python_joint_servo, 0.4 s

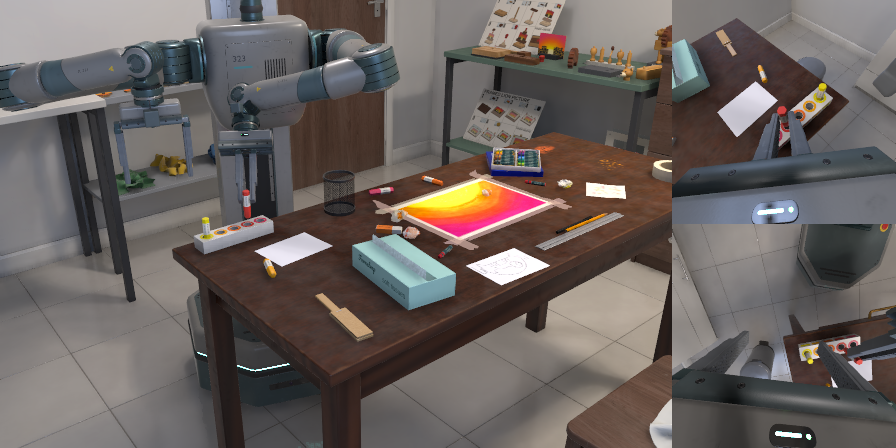R joints 92 61 -77 124 99 -101 64, 483 -319 168, 0 0 -100, 0 100 0, 128. L joints 95 0 -104 124 47 -93 -66, 513 -128 95, 65 -16 -74, -25 -97 0, 16. Torso joints 580. Base. Camera 1997 -348 686, -87 26 -41, 29 96 -2
right.servo_j([1.600, 1.063, -1.351, 2.162, 1.719, -1.767, 1.115])
right.gripper.move(0.128)
left.servo_j([1.654, -0.009, -1.815, 2.163, 0.813, -1.617, -1.147])
left.gripper.move(0.016)
torso.move(0.580)
base.move(0.000, 0.000, 0.000)

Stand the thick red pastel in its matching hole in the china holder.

left.servo_j([1.641, -0.013, -1.851, 2.181, 0.740, -1.618, -1.133])
left.gripper.move(0.009)
